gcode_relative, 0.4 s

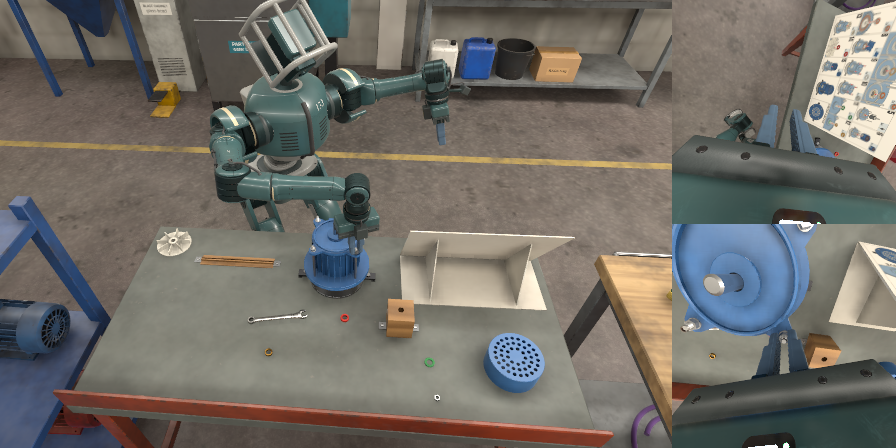R 529 -109 961, 0 0 -100, 32 95 0, 12. L 416 311 1087, 26 6 -96, 76 -63 17, 19. Base. Camera 1162 -620 1839, -59 42 -69, 59 81 -1

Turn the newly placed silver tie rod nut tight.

T1 G91 G1 X0.0 Y0.0 Z0.0 A0.0 B0.0 C-44.0 S0.0
